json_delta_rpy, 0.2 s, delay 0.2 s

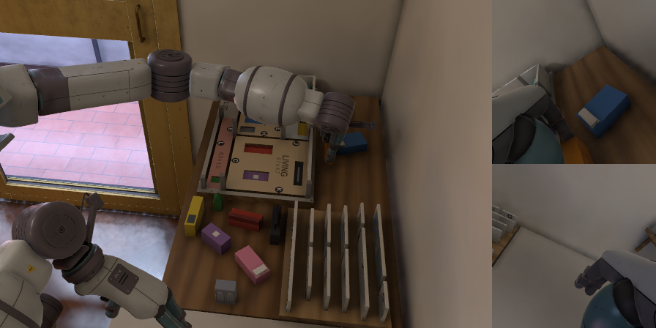R 652 -74 250, 0 -1 -100, 100 -5 0, 119, tips 21 -14 152, 30 130 154, 6 130 155. L 822 690 44, 0 -1 -100, 29 -96 0, 26, tips 21 -26 153, 22 -90 155, 9 -54 84. Base. Camera 947 -425 1042, -23 68 -70, 95 33 0

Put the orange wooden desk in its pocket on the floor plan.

{"left": {"position": {"x": -17.3, "y": 10.6, "z": 23.1}, "rotation": {"roll": 0.1, "pitch": -0.1, "yaw": -5.6}, "grip": 0.09, "thumb": {"thumb_x": -0.5, "thumb_y": 1.0, "thumb_z": 0.0}, "index": {"index_x": -0.4, "index_y": -1.0, "index_z": 0.0}, "middle": {"middle_x": 0.0, "middle_y": -1.0, "middle_z": -1.1}}}
